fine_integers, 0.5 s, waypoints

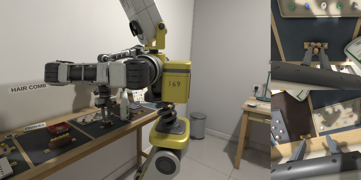R 423 -213 159, 0 0 -100, 39 92 0, 59. L 309 -20 50, 0 0 -100, -59 -81 0, 21. Base. Camera -125 729 417, 32 -92 -24, -94 -33 0
42261,-21319,15889,-6306,-30772,43,5930,30888,-1955,4959,29841,-9710,-20,2111,0,0,0

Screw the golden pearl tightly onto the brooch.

42320,-21277,15879,-6307,-30769,43,5930,30888,-1955,4959,30450,7554,10,2111,-27,-3,3
